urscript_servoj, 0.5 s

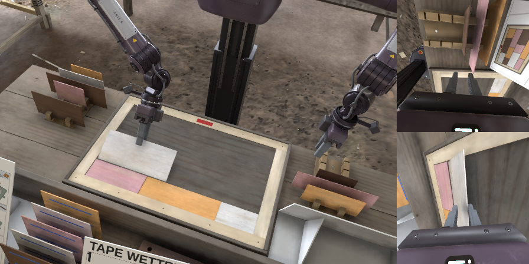R joints 79 40 -125 106 -27 -49 49, 490 -153 57, 58 -1 -82, -82 0 -58, 24. L joints 43 87 -62 110 -65 -1 20, 384 385 146, 8 -17 -98, 100 -1 9, 24. Torso joints 860. Base. Camera 1226 204 979, -67 -16 -73, -32 94 9
servoj([1.3788, 0.6901, -2.1869, 1.8503, -0.4689, -0.8542, 0.8504]) # right
rq_move(200) # right
servoj([0.7582, 1.5217, -1.0861, 1.9201, -1.1297, -0.0129, 0.3405]) # left
rq_move(200) # left
set_torso([0.860])
set_base([0.000, 0.000, 0.0000])

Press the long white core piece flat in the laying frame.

servoj([1.2905, 0.6904, -2.2131, 1.8366, -0.3264, -0.9092, 0.7520]) # right
servoj([0.7592, 1.5223, -1.0852, 1.9212, -1.1311, -0.0123, 0.3415]) # left
set_base([0.000, 0.000, -0.0002])
